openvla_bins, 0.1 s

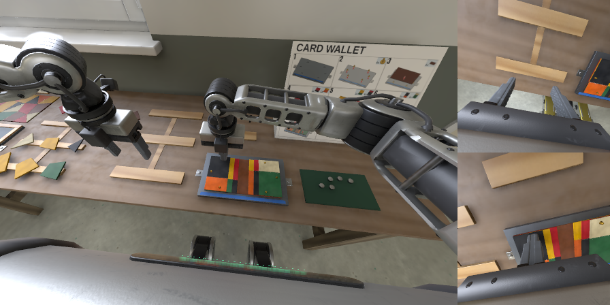R -16 11 481, 0 58 81, 99 9 -6, 0. L -248 0 386, -1 59 81, 99 11 -6, 72. Base. Head 5 54. Camera 434, 0 -59 -81

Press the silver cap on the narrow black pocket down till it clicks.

128 125 124 128 128 128 0 128 128 128 128 128 128 167 128 128 128 128 128
